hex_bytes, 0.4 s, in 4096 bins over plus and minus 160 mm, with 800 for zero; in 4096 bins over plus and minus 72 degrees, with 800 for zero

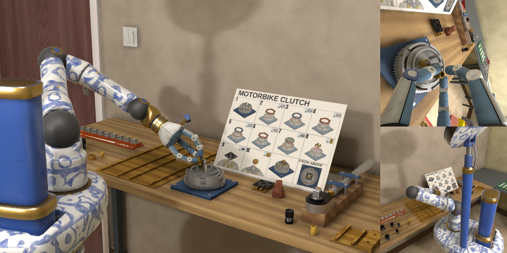R 22 587 1664, 76 52 -39, -15 -43 -89, 13, tips 0 -15 147, 10 6 145, -15 8 146. Base. Camera 693, 0 28 96, 100 0 0

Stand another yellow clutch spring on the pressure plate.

76B79D877800800800ED38007F08148008008007E982B819800800800
